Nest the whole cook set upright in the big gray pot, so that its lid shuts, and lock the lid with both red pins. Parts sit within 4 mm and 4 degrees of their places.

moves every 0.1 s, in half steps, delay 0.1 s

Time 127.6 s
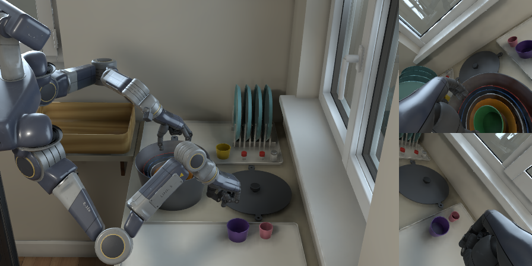C531 R521751573500600500590500543000t521544580i517548625m506544574r490540566l478539560e449742518 L482750650502600500402502482068t515495625i524412625m506412625r490460566l479461559e415711713

L498500501
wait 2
Rt499500508i499509502m500500504
Rt498492529i500528504m499504522
Rt495467542i501541503m499527543
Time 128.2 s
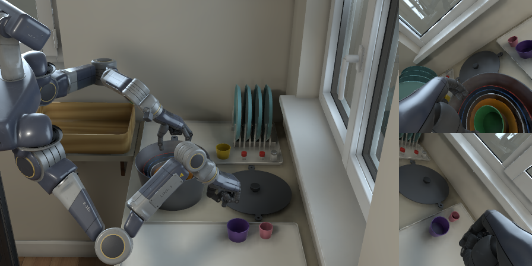C531 R521751573500600500590500543000t521544585i517553626m506543577r490540566l478539560e449743518 L482750650502600500402502482068t515495625i524412625m506412625r490460566l479461559e415711713

Rt495449533i506545498m500552544l501500500
Rt497455514i506531496m501555526
Rt499473499i503516496m501533506
Ri503506498m501516499
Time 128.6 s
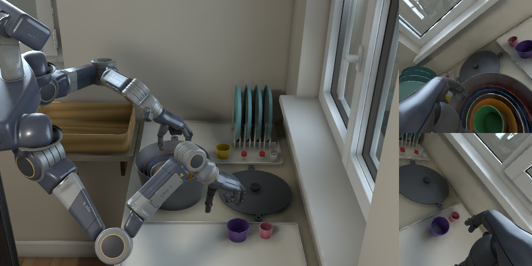C531 R521751573500600500590500543090t516494625i522602625m506597626r490540566l478539560e449743518 L482750650502600500402502482068t515495625i524412625m506412625r490460566l479461559e415711713

hold
hold
hold
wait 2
R507520514500502500500t500510501i500495500m500494500 L490498524
